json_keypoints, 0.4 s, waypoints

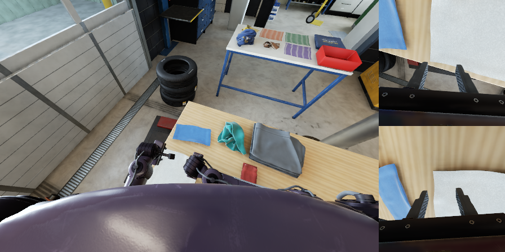R 307 -34 895, 28 -7 -96, -91 31 -29, 51. L 369 150 893, 29 -8 -95, -90 31 -30, 51. Base. Head 0 58. Camera 122 0 1581, 53 0 -85, 0 -100 0
{"right": {"points": [273.1, -25.1, 1009.5, 338.8, -44.7, 904.8, 274.8, -22.9, 884.4]}, "left": {"points": [334.3, 159.6, 1007.7, 337.4, 161.1, 882.7, 401.3, 138.9, 904.1]}, "base": [0.0, 0.0, 0.000], "head": [0.001, 1.011]}

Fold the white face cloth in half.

{"right": {"points": [252.7, -2.1, 1021.1, 292.4, -17.8, 903.5, 227.1, 9.0, 899.1]}, "left": {"points": [328.1, 178.6, 1019.7, 302.7, 189.5, 897.7, 368.2, 162.5, 902.3]}, "base": [0.0, -0.1, 0.000]}
